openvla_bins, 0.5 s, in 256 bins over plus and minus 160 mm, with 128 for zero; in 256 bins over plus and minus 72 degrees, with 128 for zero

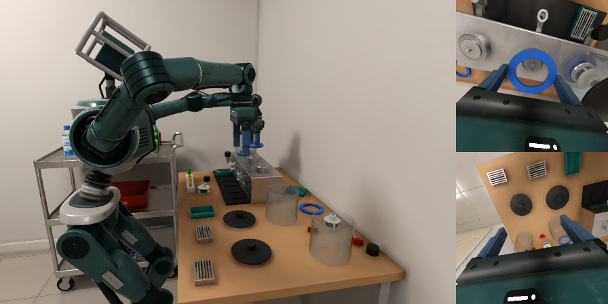R 38 -15 788, 0 97 25, -18 -25 95, 110. L 131 -45 1312, -1 97 25, -18 -25 95, 94. Base. Camera 504, 0 -97 -25

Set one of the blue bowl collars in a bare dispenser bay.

128 128 128 128 128 128 255 128 141 132 128 128 128 205 128 128 128
